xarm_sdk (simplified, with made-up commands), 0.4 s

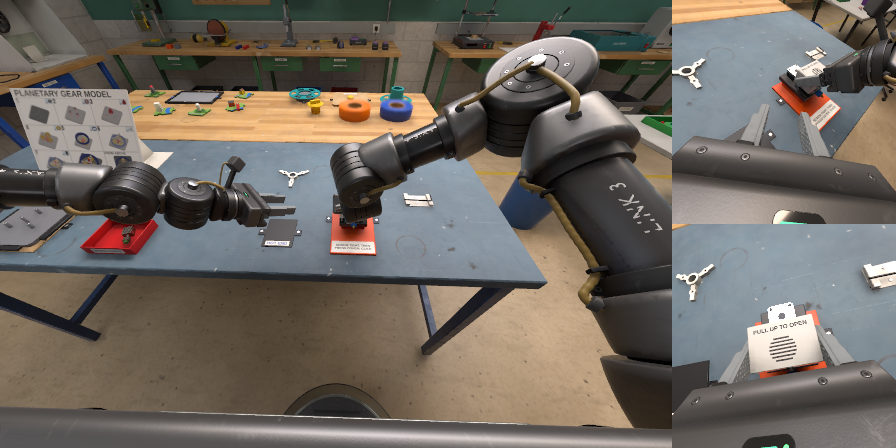R 605 -36 80, 71 -1 -71, -1 -100 0, 77. L 542 141 140, 55 -67 -50, -77 -64 0, 41. Base. Head 1 48. Camera 129 2 522, 67 2 -74, 3 -100 0
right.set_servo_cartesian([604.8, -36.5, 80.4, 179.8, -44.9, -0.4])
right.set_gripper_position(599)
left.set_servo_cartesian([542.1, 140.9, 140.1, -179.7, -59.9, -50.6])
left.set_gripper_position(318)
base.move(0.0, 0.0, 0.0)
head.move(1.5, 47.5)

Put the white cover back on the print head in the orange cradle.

right.set_servo_cartesian([603.6, -37.1, 69.5, 179.9, -44.9, -0.4])
right.set_gripper_position(522)
left.set_servo_cartesian([542.1, 140.7, 140.1, -179.7, -59.9, -50.6])
left.set_gripper_position(322)
